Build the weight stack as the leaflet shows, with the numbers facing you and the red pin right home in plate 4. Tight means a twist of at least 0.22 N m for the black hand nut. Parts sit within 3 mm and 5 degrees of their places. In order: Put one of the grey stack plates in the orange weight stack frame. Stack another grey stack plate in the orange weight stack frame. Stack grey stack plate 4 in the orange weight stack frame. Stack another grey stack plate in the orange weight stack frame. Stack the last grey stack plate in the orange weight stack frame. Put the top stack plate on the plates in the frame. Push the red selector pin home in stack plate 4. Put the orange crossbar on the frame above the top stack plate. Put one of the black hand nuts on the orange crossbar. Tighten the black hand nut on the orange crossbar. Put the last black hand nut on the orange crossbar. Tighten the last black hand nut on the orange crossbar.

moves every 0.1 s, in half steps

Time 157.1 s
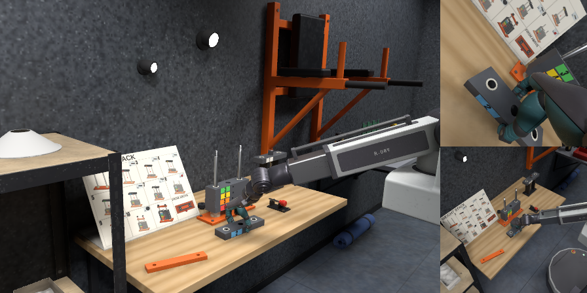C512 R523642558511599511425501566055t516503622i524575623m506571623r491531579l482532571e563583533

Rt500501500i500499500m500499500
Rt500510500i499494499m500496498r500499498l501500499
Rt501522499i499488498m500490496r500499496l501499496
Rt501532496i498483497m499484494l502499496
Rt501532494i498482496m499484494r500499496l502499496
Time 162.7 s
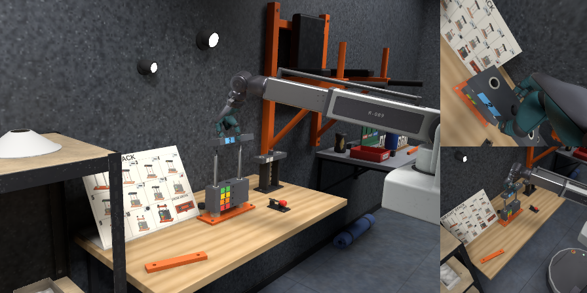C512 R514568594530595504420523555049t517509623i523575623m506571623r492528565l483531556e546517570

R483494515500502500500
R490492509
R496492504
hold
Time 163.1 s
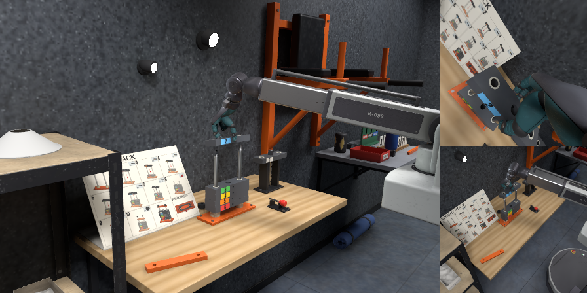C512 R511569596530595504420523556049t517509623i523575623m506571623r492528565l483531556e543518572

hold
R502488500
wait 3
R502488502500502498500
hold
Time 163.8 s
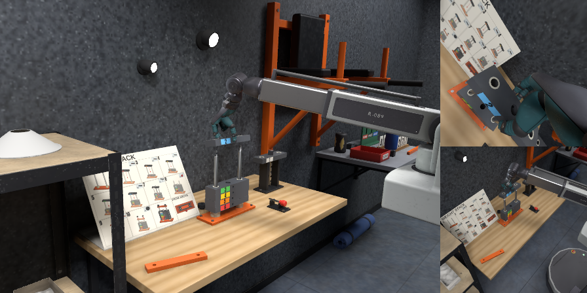C512 R511569597530595504421523557049t517509623i523575623m506571623r492528565l483531556e543518572

R502492500502500500500
R502498498506500500500
R502506496508500502500
R504510496510500507500
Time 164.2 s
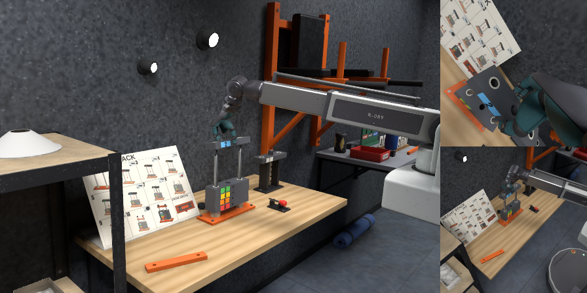C512 R511572596529595508420519558049t517509623i523575623m506571623r492528565l483531556e543520570

R506510496515500511500
R508508496515500513500
R506504496513500511500t501530493i498481496r500501498
R504500498509500510500
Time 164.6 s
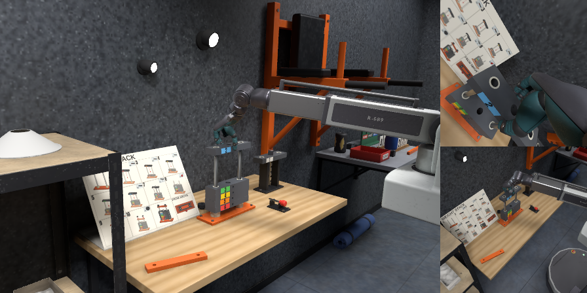C512 R512576596520596518419506559049t518509623i523575623m506571623r492528564l483531556e549527564

R502496498506500506500
R502494498504500504500
hold
hold
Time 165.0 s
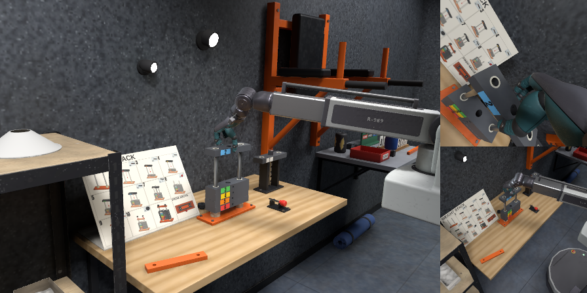C512 R512577596517596520419502559049t519509623i523575623m506571623r492529564l483531556e551529563

R502488500t498530493
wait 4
R504486498
Rt497530493i499481496
hold
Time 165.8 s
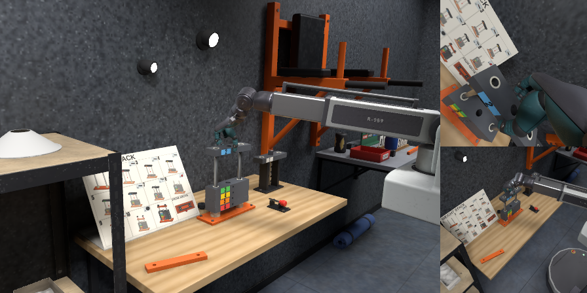C512 R512577595517596520419502559049t518509623i523575623m506571623r492529564l483531556e551529562

hold
R502490500500498498500
R502490500500494498500
R502492500502494498500
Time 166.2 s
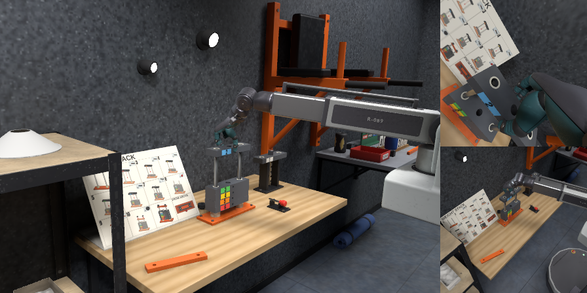C512 R512577595517596521418502557049t517509623i524575623m507571623r492529564l483531556e552529563

R502492502502496498500
R500492500500498498500
R500494500
R502498500
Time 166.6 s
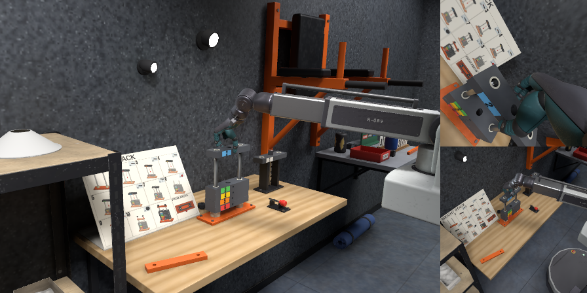C512 R512578596518596522417503556049t517509623i524575623m507571623r492529564l483531556e551530563

R502498500
R502498500
hold
R500494498
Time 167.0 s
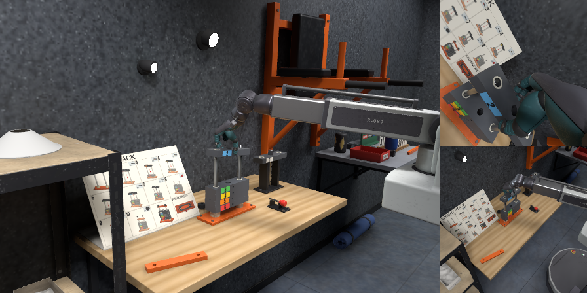C512 R512580596517596522417502556049t517509623i524574623m506572624r492529564l483531556e552531563

R500492498
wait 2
R500498500498500500500
R500508500496500502500
R502526500494500504500
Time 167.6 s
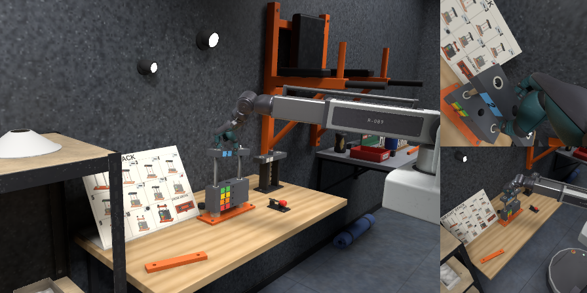C512 R512581596516597520417502556048t515510623i523575623m506571623r492529564l483531556e552532563

R502544500492500504500
R502566502492498504500t502530493
R500592504492498504500
R494490504500500498500
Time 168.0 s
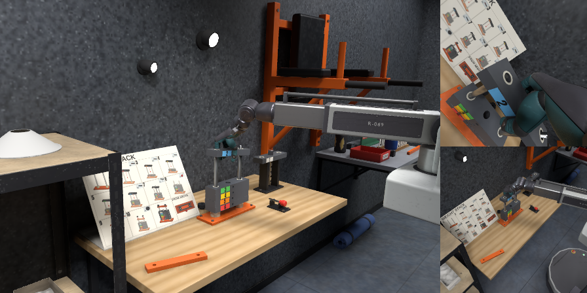C512 R511587596512598518417500556035t517516622i523569622m506563620r493528563l483531556e553539565

R498492502500500498500t501530491i498481496m500485496
Rt501529492
Ri498481496
hold
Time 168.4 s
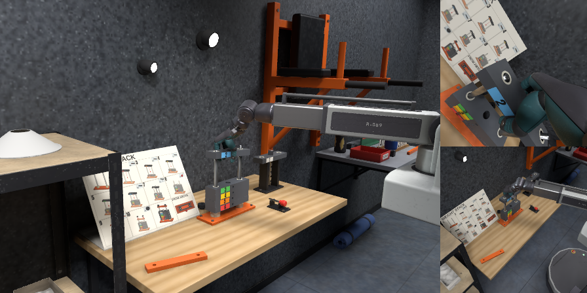C512 R511588596512598518417500556036t520515622i523570623m507562622r493529563l483531556e553539564

hold
hold
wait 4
R500486498
R500488498502500500500
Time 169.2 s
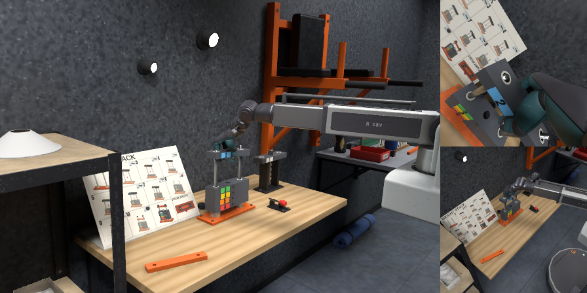C512 R511588596512598519417500556036t520515622i523570623m507562622r493529563l483531556e553539564

R500490498504500500500
R500492498506498498500
R500494500506498498500
R500496500506500498500
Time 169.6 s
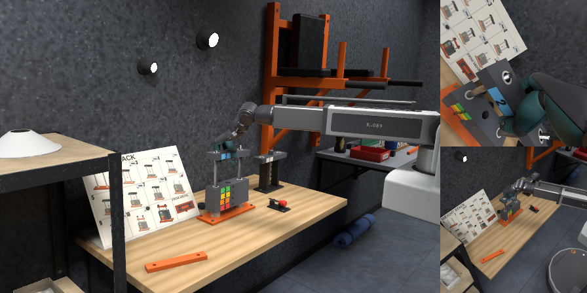C512 R511589596513596523417497556036t520515622i523570623m507562622r493529563l483531556e553540563

R500496500504500498500
R500494498504500498500
R500494498504500498500
hold
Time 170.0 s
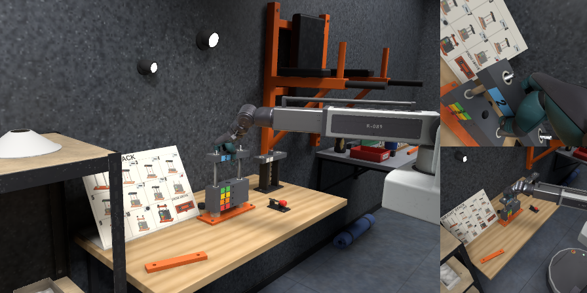C512 R511590596514595526417496556036t520515622i523570623m507562622r493529563l483531556e553542561

hold
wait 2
R502494498
R502500498
R500506500
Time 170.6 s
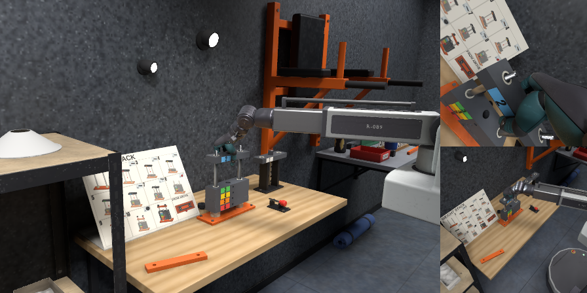C512 R511591596514595527417496556036t520515622i524570623m507562622r493529563l483531556e553543561

R500510500500500498500
R502514498
R502516498
R502516500
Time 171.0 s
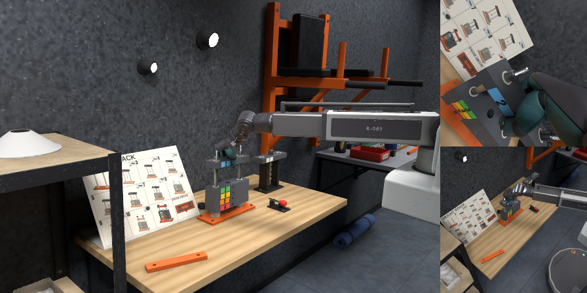C512 R511597596514595527417497556036t520515622i524570623m507562622r493529563l483531556e552547561

R502516500
R502516500
R502518498
R502516498
